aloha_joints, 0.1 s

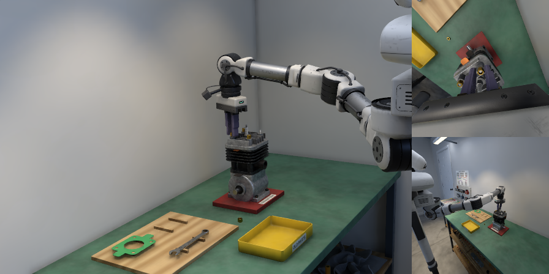R joints 52 104 -88 57 -79 99 -60, 839 -253 251, 0 0 -100, 91 -41 0, 20. Torso joints 665. Base. Camera -61 1241 680, 54 -80 -25, -84 -55 -6
[0.913, 1.812, -1.542, 0.997, -1.382, 1.720, -1.044, 0.18, 0.665, 0.000, 0.000, 0.000]

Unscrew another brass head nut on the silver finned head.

[0.913, 1.826, -1.565, 0.996, -1.359, 1.709, -0.529, 0.18, 0.665, 0.000, 0.000, 0.000]
